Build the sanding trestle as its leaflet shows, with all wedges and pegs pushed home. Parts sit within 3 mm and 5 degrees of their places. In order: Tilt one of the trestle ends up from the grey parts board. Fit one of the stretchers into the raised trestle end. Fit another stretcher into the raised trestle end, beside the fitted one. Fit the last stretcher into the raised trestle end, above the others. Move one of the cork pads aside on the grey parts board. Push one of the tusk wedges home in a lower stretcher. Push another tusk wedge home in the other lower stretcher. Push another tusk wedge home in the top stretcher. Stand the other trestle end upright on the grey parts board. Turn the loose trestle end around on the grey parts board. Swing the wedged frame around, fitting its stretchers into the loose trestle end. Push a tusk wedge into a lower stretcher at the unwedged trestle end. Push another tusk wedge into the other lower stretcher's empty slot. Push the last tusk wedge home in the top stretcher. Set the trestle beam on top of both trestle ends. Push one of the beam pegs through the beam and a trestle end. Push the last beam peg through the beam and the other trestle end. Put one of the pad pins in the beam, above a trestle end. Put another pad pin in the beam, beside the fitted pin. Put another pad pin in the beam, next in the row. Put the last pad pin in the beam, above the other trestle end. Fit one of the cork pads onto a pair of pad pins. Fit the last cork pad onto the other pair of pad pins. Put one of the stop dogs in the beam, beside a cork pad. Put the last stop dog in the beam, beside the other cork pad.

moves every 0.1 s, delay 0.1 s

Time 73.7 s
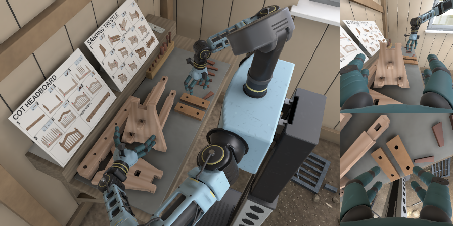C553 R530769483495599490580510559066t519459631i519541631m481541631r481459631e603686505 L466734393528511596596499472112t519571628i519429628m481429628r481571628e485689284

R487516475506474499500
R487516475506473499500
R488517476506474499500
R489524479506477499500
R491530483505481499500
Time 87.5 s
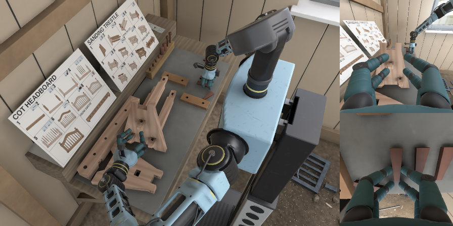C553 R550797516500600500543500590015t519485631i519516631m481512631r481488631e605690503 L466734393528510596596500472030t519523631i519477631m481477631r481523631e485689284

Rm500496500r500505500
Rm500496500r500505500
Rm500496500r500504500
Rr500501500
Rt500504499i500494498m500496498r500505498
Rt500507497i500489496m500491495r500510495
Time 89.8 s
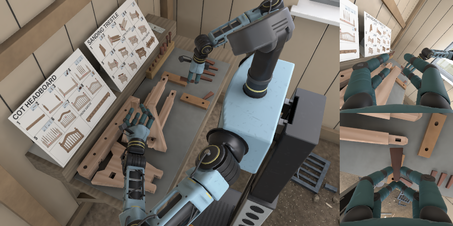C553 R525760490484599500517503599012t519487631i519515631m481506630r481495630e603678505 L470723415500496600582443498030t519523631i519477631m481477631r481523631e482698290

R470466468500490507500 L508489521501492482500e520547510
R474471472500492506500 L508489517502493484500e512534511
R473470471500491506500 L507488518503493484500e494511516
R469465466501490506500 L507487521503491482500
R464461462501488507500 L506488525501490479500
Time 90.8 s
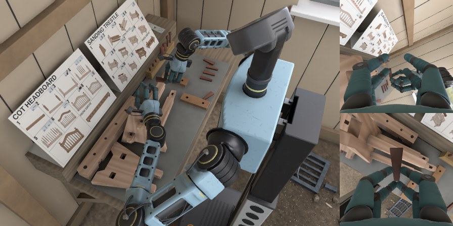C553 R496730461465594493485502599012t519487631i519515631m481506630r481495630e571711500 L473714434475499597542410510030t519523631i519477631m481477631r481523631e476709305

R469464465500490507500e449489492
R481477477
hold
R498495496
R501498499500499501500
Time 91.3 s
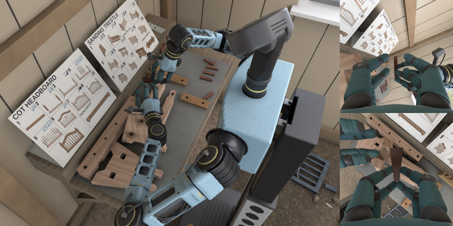C553 R486719450460591490475500597012t519487631i519515631m481506630r481495630e558709498 L473714434474500597541409511030t519523631i519477631m481477631r481523631e476709306

R501499500
hold
hold
L498500505
L495499514500500499500
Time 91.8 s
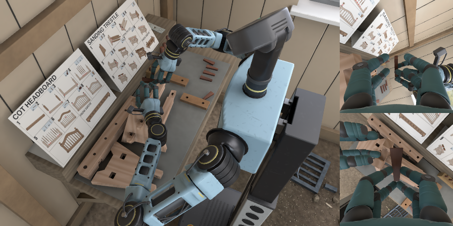C553 R486719450460591489474500597012t519487631i519515631m481506630r481495630e558708498 L473714434474500597541409511030t519523631i519477631m481477631r481523631e476709306

L492499522
L492499527
L494499523
hold
hold
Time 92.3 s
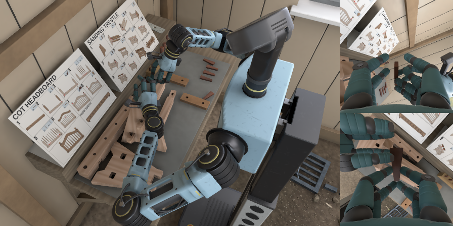C553 R486719451460591490474500597012t519487631i519515631m481506630r481495630e558708498 L470714443474500597540409510030t519523631i519477631m481477631r481523631e473710313

L501499501
hold
hold
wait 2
Lt500489500i500510500m500509500r500491500
Lt500485499i500508501m500517494r500483494
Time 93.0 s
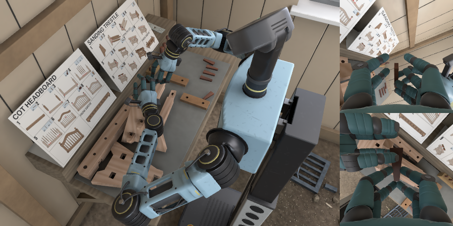C553 R486719451460591489474500597012t519487631i519515631m481506630r481495630e558708498 L470714444474500597540409511030t519523631i519477631m481477631r481523631e473710315

Lt500487500i500509501m500517494r500483494
Li500509500m500517493r500483493
Lt500498500m500516492r500484492
Lr500484492
hold
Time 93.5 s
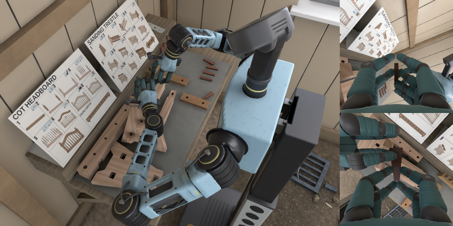C553 R486719450460591489474500597012t519487631i519515631m481506630r481495630e558708498 L470714444474500597540409511002t519508631i519490631m481490628r481511628e473710315

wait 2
Rt500504499i500494498m500494498r500506498
Rt501500500i500499500m500501500r500501500
Rt500498500i500502500m500502500r500498500
Rt500496500i500504500m500504500r500496500
Rt499490500i500511500m500514500r500484500
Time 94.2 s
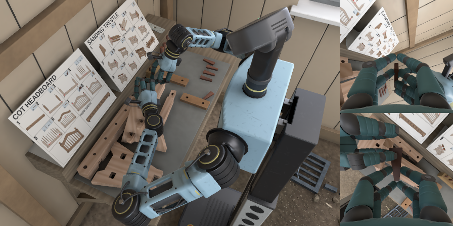C553 R486719451460591489474500597016t519485631i519516631m481508631r481493631e558708498 L470714444474500597540409511000t519508631i519492631m481490628r481511628e473710315

Rt500490500i500509500
Rt500496500i500504500m500511500r500488500
hold
hold
Ri500499500
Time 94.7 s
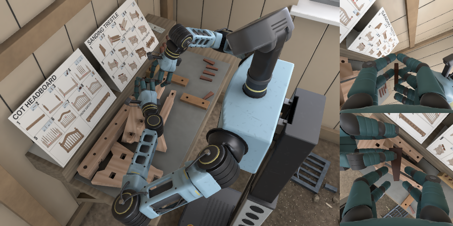C553 R486719451460591489474500597031t519477631i519524631m481522631r481478631e558708498 L470714444474500597540409511000t519508631i519492631m481490628r481511628e473710315

R507495504500501499500e505492506
R520486512500503498500e516481514
R531489523500505497500 L498503497500501502500
R539505534499508495500 L492508494500502504500
R542524541499511493500 L487507490500504509500
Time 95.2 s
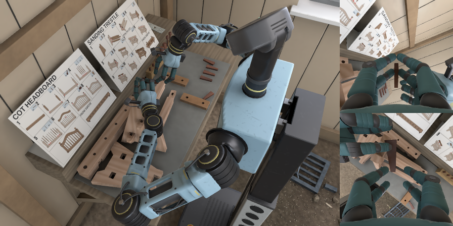C553 R493717456461592491479500598030t519477631i519523631m481523631r481477631e566703503 L469715443475500597541409510000t519508631i519492631m481490628r481511628e473710314

R543537545499512492500 L485498486500505515500
R544542546499513491500 L484488482500507520500
R544543547500513491500 L485481480499508522500
R544543547500512491500 L485479480499508523500
R543542547500512491500 L486480480499508524500
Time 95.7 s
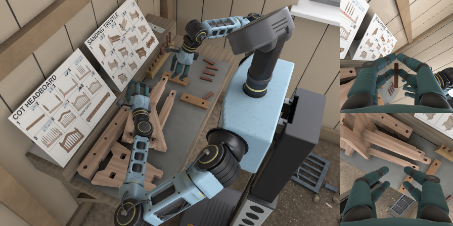C553 R508731473469595495494504600030t519477631i519523631m481523631r481477631e590695506 L464712438483496598560420507000t519508631i519492631m481490628r481511628e475709308

R543542547500512491500 L487486481500509524500
R543542547500513491500 L487495481499509524500e534544495
R543542548500513492500 L486508480499509523500e539552502
R543542549500513492500 L486520480499509523500
R544543549500513492500 L488532480500509522500
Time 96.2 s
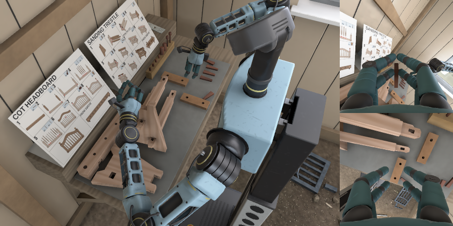C553 R524748491480598498511504599030t519477631i519523631m481523631r481477631e606670504 L459709431497494600582443499000t519508631i519492631m481490628r481511628e483718303

R544543548500513492500 L490542481501510522500
R544543548500513492500 L492551482501510522500
R543543548500513491500 L493558483501511523500
R543543548500512491500 L494562484500511523500
R543544547500512491500 L495565485500511523500
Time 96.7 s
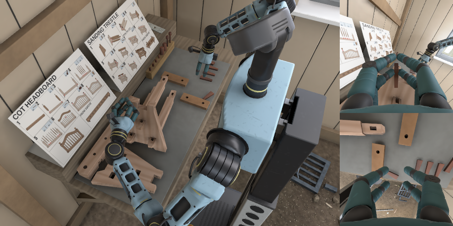C553 R542767512491600499530503595030t519477631i519523631m481523631r481477631e607665503 L455730423513497599595473487000t519508631i519492631m481490628r481511628e496733309

R540545543501511492500 L495565486499511522500
R534549536501510493500 L496565488499511521500
R525543526501508495500 L498557497499509517500
R515529514 L503546509499506511500e494503526
L505531515499503506500
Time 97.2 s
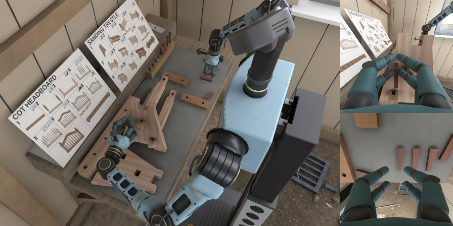C553 R554783526499600499541501591030t519477631i519523631m481523631r481477631e606674504 L454752420525503597597497475000t519508631i519492631m481490628r481511628e497736317

L505518513
hold
hold
hold
hold
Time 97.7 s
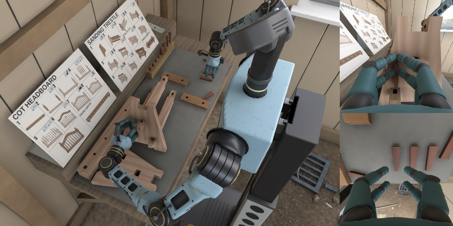C553 R555785527500600500543500590030t519477631i519523631m481523631r481477631e605676504 L455758424527504596596500473000t519508631i519492631m481490628r481511628e496737322

hold
hold
hold
R500499498
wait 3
R500499499
hold
hold
R500512499 L500502500
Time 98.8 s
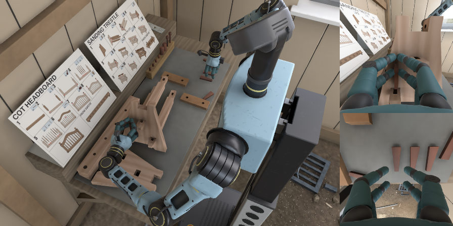C553 R555785527500600500543500590030t519477631i519523631m481523631r481477631e605677505 L455758424527505596596500473000t519508631i519492631m481490628r481511628e496736322

R500524499500499500500 L499505500
R500534499 L499507500
R500535499 L499508500
R500526499 L499508499
L500507498
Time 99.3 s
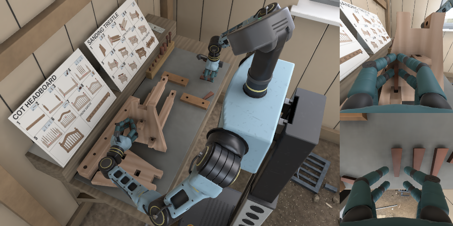C553 R555795527500600500542500591030t519477631i519523631m481523631r481477631e604687504 L454760425527505596596500473000t519508631i519492631m481490628r481510628e496737324

R501505499 L500506498
hold
hold
hold
hold
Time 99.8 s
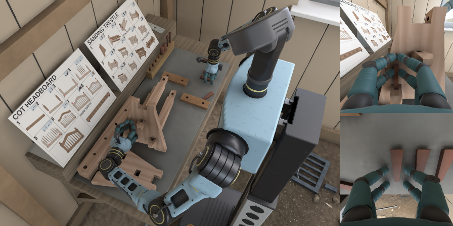C553 R555797527500600500542500591030t519477631i519523631m481523631r481477631e604688504 L454762424527505596596500473000t519508631i519492631m481490628r481510628e496737325

hold
hold
L501500500
hold
Rt499500500
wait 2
Rt500505500i500495500m500496500r500505500 L501504498499501501500
L501509497498502501500
Rt501505500i500495500m500496500r500505500 L500514496
Rt500505500i500495500m500496500r500505500 L500516497
Rt500505500i500495500m500496500r500505500 L500515498
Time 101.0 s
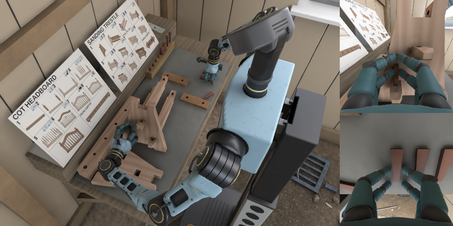C553 R555797527500600500542500591019t519483631i519518631m481518631r481482631e604688504 L454766423528507596596500472000t519508631i519492631m481490628r481510628e495737326

Rt500505500i500495500m500496500r500505500 L500513498
Rt500505500i500495500m500496500r500505500 L500509499
Rt501500500i500500499m500496500r500505500
Rt500499499i500500499m500496500r500505500
Rm500496500r500505500 L501501500
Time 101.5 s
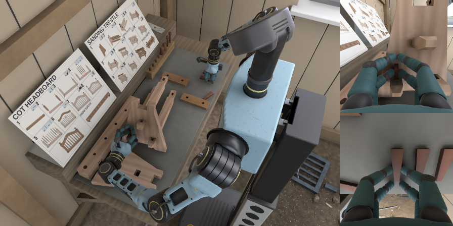C553 R555797527500600500542500591015t519486631i519517631m481513631r481488631e604688504 L454770423528507596596500472000t519508631i519492631m481490628r481511628e495737328

Rm500496500r500505500
Rm500496500r500505500
Rt500499500m500496500r500505500
Rm500496500
R500497500t500501500i500499500m500499500r500502499 Lm500511495r500488495
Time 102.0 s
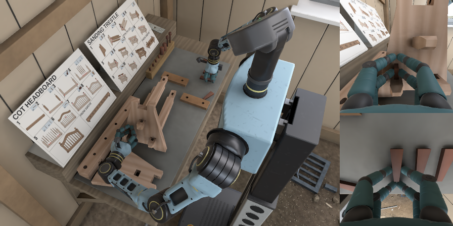C553 R555797527500600500542500591016t518484631i519517631m481508631r481494631e604688504 L454770423528507596596500472000t519508631i519492631m481490628r481511628e495737328

R498479498500499501500t500504499i500494498m500495497r500506497 Lm500504498r500496498
R493459494500497502500t500507497i500489496m500490494r500511494 Lt500501500i500499500m500499500r500501500
R483446485500494504500t500508497i500487495m500487494r500513493 Lt500504500i500496500m500497500r500503500
R473444475500490506500m500488495r500512494 L500498497t500506500i500494500m500495500r500505500
R464447468501487508500 L496490480501499500500t500514500i500486500m500485502r500515502
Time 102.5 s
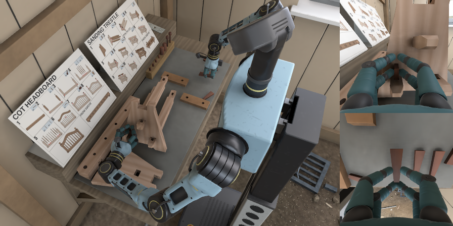C553 R552786525498600500539501592012t518486630i519515630m481507630r481495630e605680505 L454770423528507596596500471004t519510631i519490631m481487628r481513628e495737328

R460449464501485510500 L491479465501497501500r500513502
R459450462500484510500 L492461469502493502500m500493502r500506502
R458449462500484510500 L496444484504489503500m500500502r500500501e513497458
R458450462500484510500 L501432501505486502500m500502501e514497464
R458451463500484510500 L506427512506485501500e512496471
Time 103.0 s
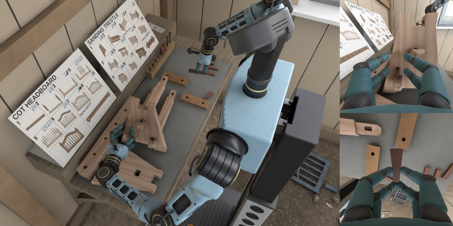C553 R536766511485599500519503598012t518486630i519515630m481507630r481495630e606668503 L451758415521506598598503479030t519523631i519477631m481476631r481524631e498736317

R458451463500484511500 L510427520507485497500e510497480
R458451464500484511500 L514430526508485493500e506498487
R458451464500484511500 L518439531508486486500
R458451464500484511500 L521449535508487481500
R458452464500485510500 L523459536508489478500
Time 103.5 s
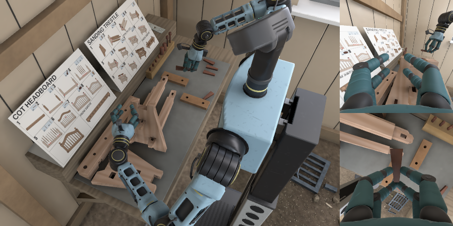C553 R517746496471596496496503600012t518486630i519515630m481507630r481495630e606670504 L456730426499497600600493501030t519523631i519477631m481477631r481523631e500735309

R458451464501485510500 L524465537508491476500
R458452464501485511500 L524469537508492475500
R460454465501485510500 L525471537508493475500
R471466474501489508500 L525475535507493475500e440455514
R483479484 L525481532506493474500e445456521
